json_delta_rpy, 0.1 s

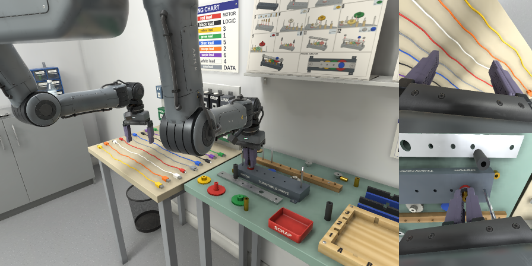R 418 -361 838, 11 -5 -99, 38 92 0, 10. L 481 108 876, 0 0 -100, 0 100 0, 94. Base. Camera -409 -407 1261, 90 25 -35, 25 -97 -5

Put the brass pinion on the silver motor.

{"right": {"position": {"x": 0.0, "y": 0.0, "z": -0.4}, "grip": 0.22}}
